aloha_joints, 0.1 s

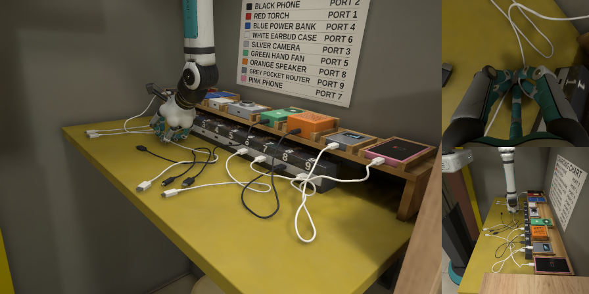R joints 10 77 98 74 41 -65, 476 91 19, -1 65 -76, 96 -21 -20, 23, tips 0 -20 146, 20 -7 147, 12 18 146, -7 15 145, -15 -8 145. Torso joints 964. Base. Camera 27 -681 300, 62 71 -34, 77 -64 5
[0.170, 1.346, 1.714, 1.292, 0.721, -1.142, 0.14, 0.000, -0.020, 0.146, 0.020, -0.007, 0.147, 0.012, 0.018, 0.146, -0.007, 0.015, 0.145, -0.015, -0.008, 0.145, 0.964, 0.000, 0.000, 0.000]

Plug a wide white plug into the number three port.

[0.174, 1.360, 1.701, 1.288, 0.719, -1.143, 0.09, 0.000, -0.016, 0.146, 0.015, -0.005, 0.147, 0.010, 0.014, 0.146, -0.009, 0.012, 0.147, -0.014, -0.005, 0.146, 0.964, 0.000, 0.000, 0.000]
